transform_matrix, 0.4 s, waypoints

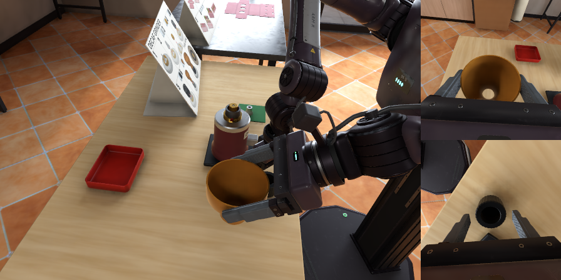R 453 24 56, 0 1 -100, 88 47 1, 77. L 604 230 284, 79 -25 -56, -29 -96 0, 94. Base. Camera 693 513 641, -12 -74 -67, -99 15 2
right matrix: -0.466 0.885 0.005 0.453 0.885 0.466 0.005 0.024 0.002 0.007 -1.000 0.056; gripper: 0.077
left matrix: 0.532 -0.294 0.794 0.604 -0.162 -0.956 -0.246 0.230 0.831 0.002 -0.556 0.284; gripper: 0.094
base: 0.000 0.000 0.000

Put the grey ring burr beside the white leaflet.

right matrix: -0.168 0.972 0.162 0.482 0.969 0.133 0.206 -0.026 0.179 0.192 -0.965 0.133
left matrix: 0.532 -0.294 0.794 0.604 -0.162 -0.956 -0.245 0.229 0.831 0.002 -0.556 0.284; gripper: 0.088
